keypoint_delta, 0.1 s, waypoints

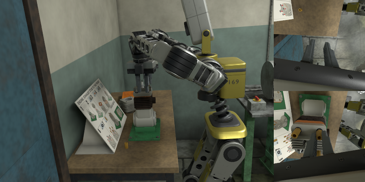R 31 351 1275, 0 100 0, 98 0 19, 13. L 2 304 993, 0 100 0, 96 -1 -28, 22. Base. Camera 616, -2 30 95, 100 8 0

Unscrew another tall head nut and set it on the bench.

R500499499511500494492500505 L501499500499501499499500498 B500500500
